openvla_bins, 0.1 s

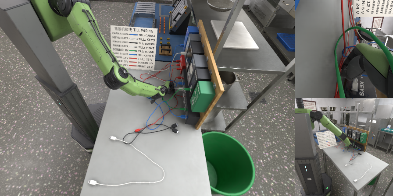R 182 -46 1042, 77 30 57, -13 -80 59, 0, tips 15 38 124, 16 57 125, 6 44 74, -10 40 66. Base. Camera 1628, 2 -61 -79

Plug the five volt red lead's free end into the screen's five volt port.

122 133 123 126 121 125 0 128 128 128 128 128 128 128 128 128 128 128 128 128 128 128
